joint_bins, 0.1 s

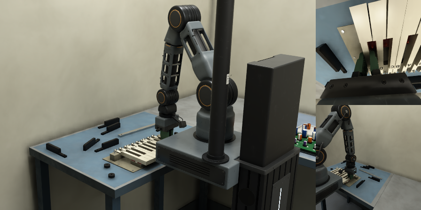R joints 9 30 142 0 8 -10, 329 -43 39, 0 0 -100, 0 100 0, 12. Torso joints 589. Base. Camera -786 1279 735, 63 -71 -30, -75 -67 2

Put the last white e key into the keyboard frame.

128 128 128 128 128 128 59 128 128 128 128
